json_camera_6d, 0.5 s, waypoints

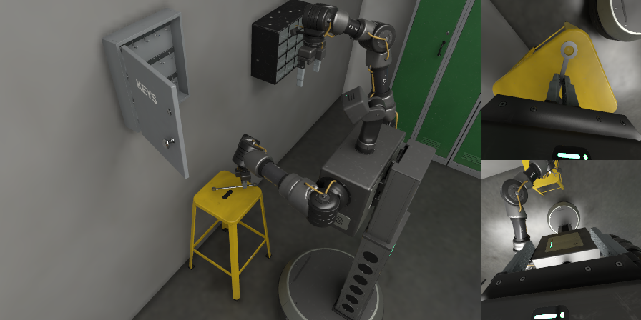R 240 -300 1326, 0 72 69, 59 -56 58, 110. L 21 126 1909, 1 72 70, 14 69 -71, 8. Camera 2110, 0 -72 -70
{"right": {"position": [0.240, -0.300, 1.326], "rotation": [-0.810, -0.405, 0.425, 0.587, -0.563, 0.581], "gripper": 0.110}, "left": {"position": [0.021, 0.126, 1.909], "rotation": [0.990, -0.104, 0.094, 0.139, 0.689, -0.712], "gripper": 0.008}}

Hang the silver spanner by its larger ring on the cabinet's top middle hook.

{"right": {"position": [0.240, -0.300, 1.326], "rotation": [-0.810, -0.405, 0.425, 0.587, -0.563, 0.581], "gripper": 0.110}, "left": {"position": [-0.035, 0.000, 1.774], "rotation": [0.835, -0.459, 0.305, 0.551, 0.700, -0.454], "gripper": 0.001}}
